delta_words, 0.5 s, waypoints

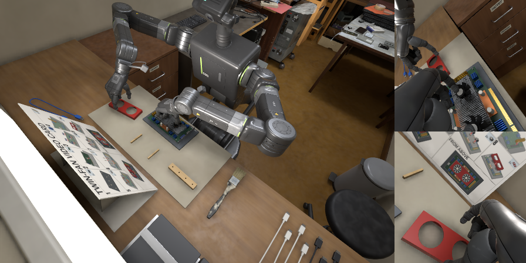R -287 670 630, 0 100 -1, -47 -1 -88, 47, tips 15 4 125, 15 89 125, 6 44 74, -10 40 66, -21 39 60. L -64 661 546, -2 100 2, 76 2 -65, 40, tips 16 -9 118, 15 -86 119, 7 -43 74, -10 -40 66, -21 -39 60. Base. Camera 1531, 7 81 58, 100 -9 0

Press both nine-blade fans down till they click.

R right 0t500500500i500500500m500500500r500500500l500500500 L right 1 up 7 near 1 tipnear 1 tipright 1 open 2t499501500i500500500m500500500r500500500l500500500 B500500500
